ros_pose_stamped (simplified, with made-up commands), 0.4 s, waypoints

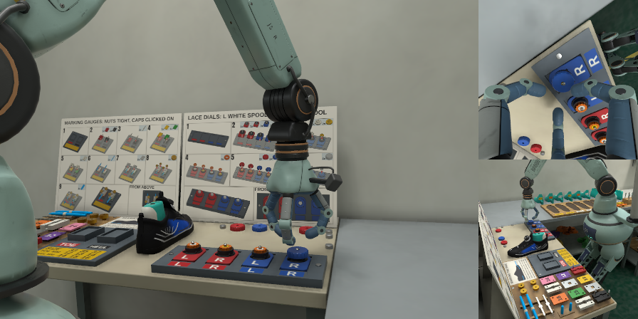R 401 -222 48, 0 -1 -100, -47 88 -1, 42, tips 0 -29 132, 25 15 132, -25 14 132. Base. Camera -264 -337 265, 95 31 -10, 30 -95 -4
pose: {position: {x: 0.4009, y: -0.2224, z: 0.0480}, orientation: {x: 0.240, y: -0.971, z: 0.003, w: 0.001}}
gripper: {position: 0.0420}
thumb: {thumb_x: 0.0000, thumb_y: -0.0290, thumb_z: 0.1321}
index: {index_x: 0.0251, index_y: 0.0148, index_z: 0.1322}
middle: {middle_x: -0.0250, middle_y: 0.0141, middle_z: 0.1321}
base: {forward: 0.0000, left: 0.0000, turn_left: 0.000}

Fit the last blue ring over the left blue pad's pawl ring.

pose: {position: {x: 0.5240, y: -0.1515, z: 0.0415}, orientation: {x: 0.251, y: -0.968, z: 0.001, w: -0.002}}
gripper: {position: 0.0427}
thumb: {thumb_x: 0.0000, thumb_y: -0.0288, thumb_z: 0.1322}
index: {index_x: 0.0253, index_y: 0.0142, index_z: 0.1321}
middle: {middle_x: -0.0259, middle_y: 0.0150, middle_z: 0.1329}
base: {forward: -0.0002, left: -0.0001, turn_left: 0.000}
